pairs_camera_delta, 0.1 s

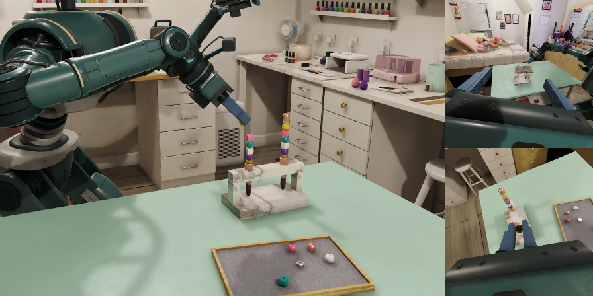R 42 -65 976, 67 62 40, 26 31 -92, 15. L 50 -437 1447, 16 41 -90, -97 25 -6, 110. Base. Camera 470, 0 -95 -32

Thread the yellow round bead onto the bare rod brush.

R: position x=-2 y=-9 z=+8 rotation rx=+0.0 ry=-1.8 rz=-0.5 grip=-4 | L: position x=+0 y=+0 z=+0 | base forward=+0 left=+0 turn_left=+0.0
